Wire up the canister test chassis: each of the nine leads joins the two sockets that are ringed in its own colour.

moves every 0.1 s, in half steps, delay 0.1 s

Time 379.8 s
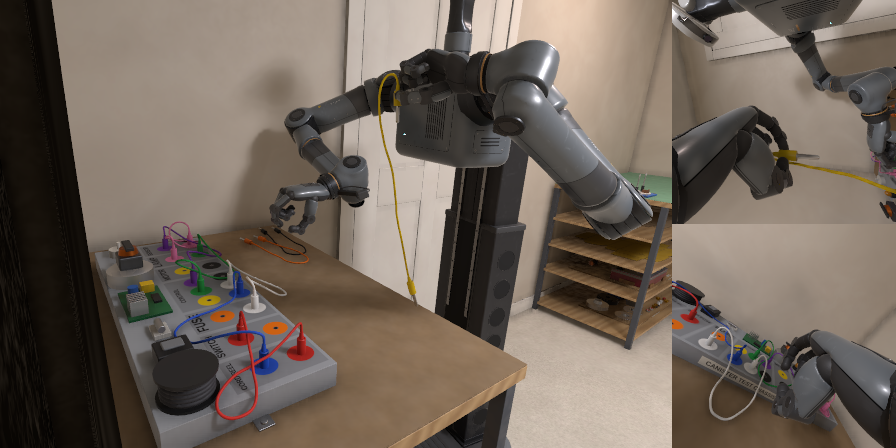C516 R468568470456587476424450459009t518528608i526565608m506544575r487540567e471516571 L523494442407536511508549413001t515467608i525444608m506454563r486457556e629541436

hold
L498542499500496500500
L494586499500492500500e518530574
L493604500500492500500e518530589
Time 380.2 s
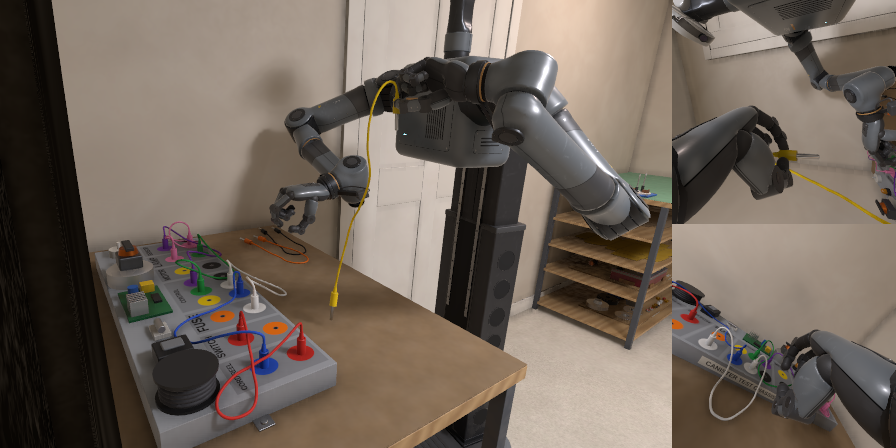C516 R468568470456587476424450459009t518528608i526565608m506544575r487540567e471516571 L522500442407536510510549413001t516467608i525444608m506454563r486457556e630542439

L493604500500492500500t503489495i499509494m500501501
L491600499499490497500t503488494i499511493
L488602497499490497500t504486493i499512492
L479598496500492500500t504484492i499513491
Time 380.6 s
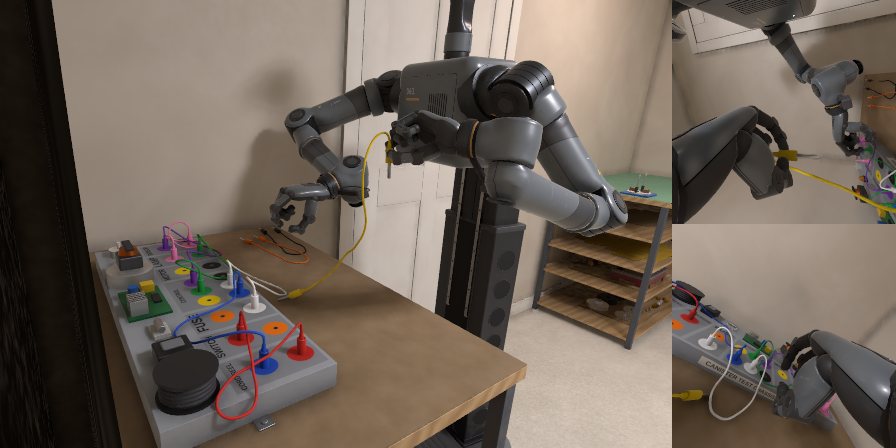C516 R468567470456587476424450459009t518528608i526565608m506544575r487540567e471516571 L521519442407535504515549414001t516467608i525445608m506455563r486457556e634547457

L466594493500492500500t505483491i499515490
L447582491499490497500t505482491e468524513
L432568489499490497500i499516489e454530498
L420552486500490500500e445532483
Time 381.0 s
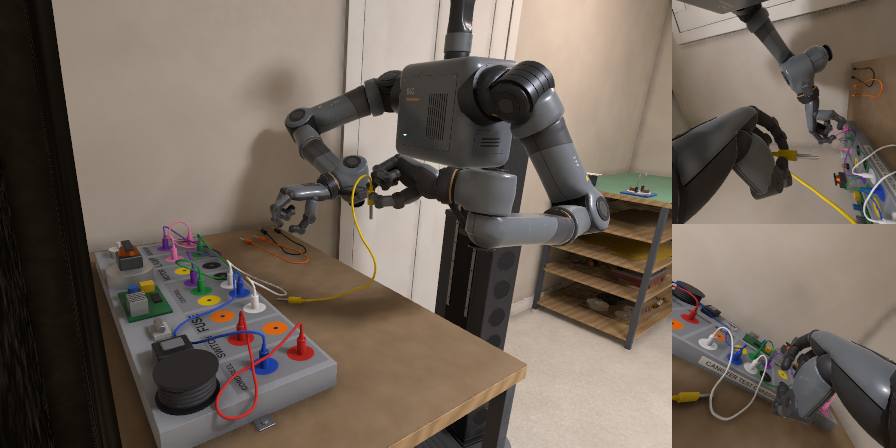C516 R468568470456587476424450459009t518528608i526565608m506544575r487540567e471516571 L511541440407536497522549416000t515466607i525444608m506455563r486457556e631551465

L410538482500490500500e437530473
L406526482501490498500e429528466
L403516482501490498500e425524466
L401514481500490500500e423520469
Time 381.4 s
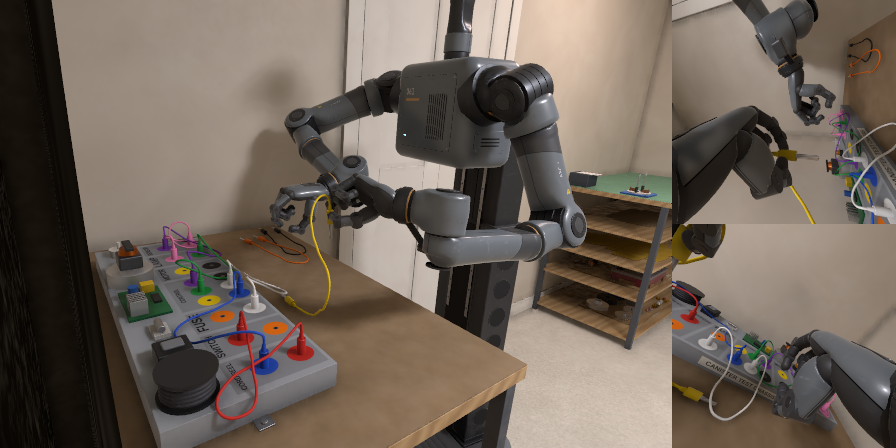C516 R468568470456587476424450459009t518528608i526565608m506544575r487540567e471516571 L491549437407536491527549417000t515466607i525444608m506455563r486457556e617557460

L401512481500490500500e419516471
L401512481500490500500e420512474
L401512481500490500500e418506477
L402516480500490500500e418502485
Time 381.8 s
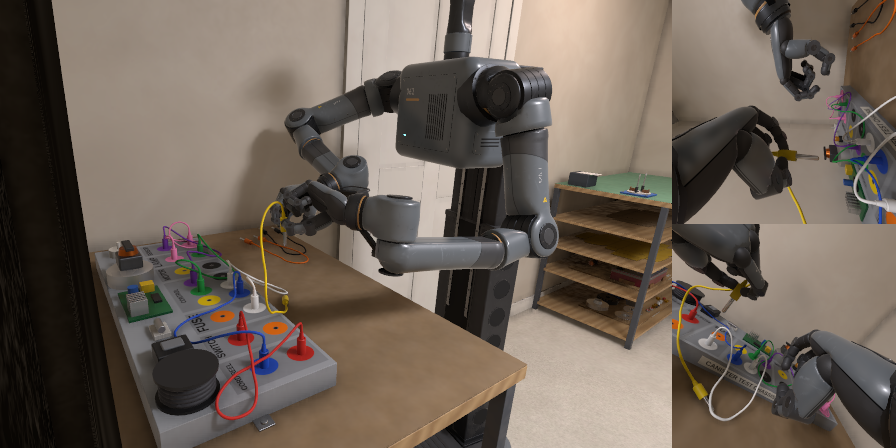C516 R468568470456587476424450459009t518528608i526565608m506544575r487540567e471516571 L470552433408536485532549419000t515466607i525444608m506455563r486457556e600561455

L404518481500490500500e422496478
L406526482500490500500e430492473
L410534482500490500500e434488474
L425544484500490500500e440490487
